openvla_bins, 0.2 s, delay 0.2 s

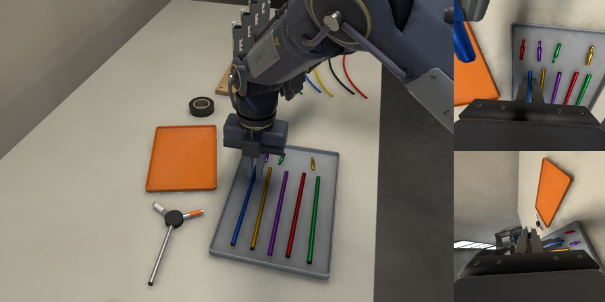R 44 -104 790, -76 62 -20, 30 61 73, 7. L 55 41 782, 3 75 66, 96 16 -21, 8. Camera 572, -2 -75 -66

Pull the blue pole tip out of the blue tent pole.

128 128 128 128 128 128 1 128 128 128 128 129 129 46
